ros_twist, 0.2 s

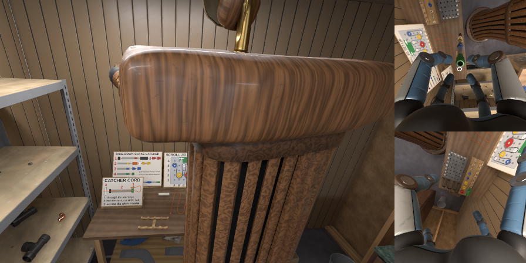R 485 -371 678, 0 0 -100, 77 -64 0, 125, tips 0 -77 179, 146 0 158, 0 67 179, -146 0 158. L 413 -75 773, -1 -1 -100, -91 -41 1, 56, tips 0 38 178, 38 0 179, 0 -37 179, -37 0 179. Base. Camera -453 298 1127, 86 -33 -39, -33 -94 5

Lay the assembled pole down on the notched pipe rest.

right_twist: {linear: {x: 0.043, y: 0.010, z: -0.111}, angular: {x: 0.03, y: 0.03, z: 1.03}}
right_gripper: {position: 0.108}
right_thumb: {thumb_x: 0.000, thumb_y: 0.025, thumb_z: 0.000}
right_index: {index_x: 0.000, index_y: 0.000, index_z: 0.000}
right_middle: {middle_x: 0.000, middle_y: -0.035, middle_z: 0.000}
right_ring: {ring_x: 0.000, ring_y: 0.000, ring_z: 0.000}
left_twist: {linear: {x: 0.043, y: 0.095, z: 0.062}, angular: {x: -0.66, y: 0.27, z: -0.04}}
left_gripper: {position: 0.056}
left_thumb: {thumb_x: 0.000, thumb_y: 0.000, thumb_z: 0.000}
left_index: {index_x: 0.000, index_y: 0.000, index_z: 0.000}
left_middle: {middle_x: 0.000, middle_y: 0.000, middle_z: 0.000}
left_ring: {ring_x: 0.000, ring_y: 0.000, ring_z: 0.000}
cmd_vel: {linear: {x: 0.000, y: 0.000}, angular: {z: 0.00}}
